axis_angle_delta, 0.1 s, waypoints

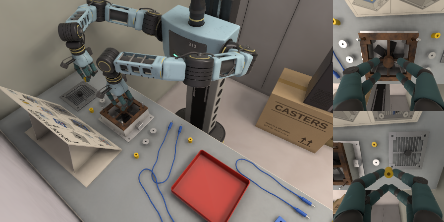R 448 -303 141, 0 0 -100, 0 -100 0, 12, tips 19 -13 130, 19 15 131, -19 6 128, -19 -5 128. L 455 -89 113, 0 0 -100, 0 -100 0, 35, tips 19 25 131, 19 -26 131, -19 -25 131, -19 26 131. Base. Camera 789 454 806, -47 -41 -78, -63 78 -3

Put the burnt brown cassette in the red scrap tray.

right position: 0.0 0.0 0.0; rotation: -0.01 -0.06 1.00 0.8; gripper: 0.0; thumb: 0.0 1.1 -0.4; index: 0.0 -1.8 -0.8; middle: 0.0 -1.0 -0.5; ring: 0.0 1.0 -0.5
left position: -0.1 0.0 -2.9; rotation: -0.13 -0.17 0.98 1.0; gripper: 2.5; thumb: 0.0 -0.5 0.0; index: 0.0 0.6 0.0; middle: 0.0 0.6 0.0; ring: 0.0 -0.6 0.0
base: 0.0 0.0 0.1
